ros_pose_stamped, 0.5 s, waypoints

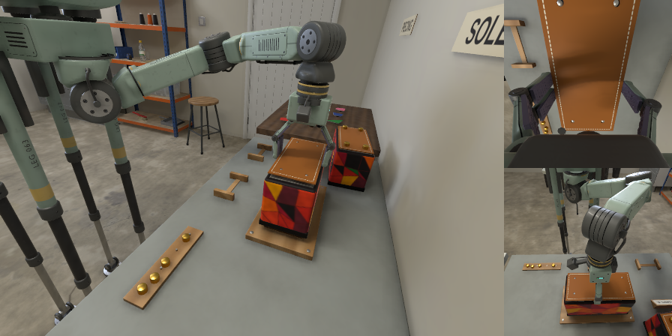R 778 36 956, 0 0 -100, 100 -7 0, 101. Base. Camera 804 -490 1209, -23 84 -49, 95 30 6
pose: {position: {x: 0.7782, y: 0.0359, z: 0.9560}, orientation: {x: -0.732, y: -0.681, z: -0.001, w: 0.000}}
gripper: {position: 0.1015}
base: {forward: 0.0000, left: 0.0000, turn_left: 0.000}

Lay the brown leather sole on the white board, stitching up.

pose: {position: {x: 0.7781, y: 0.0357, z: 0.9485}, orientation: {x: -0.733, y: -0.681, z: -0.001, w: 0.000}}
gripper: {position: 0.0957}
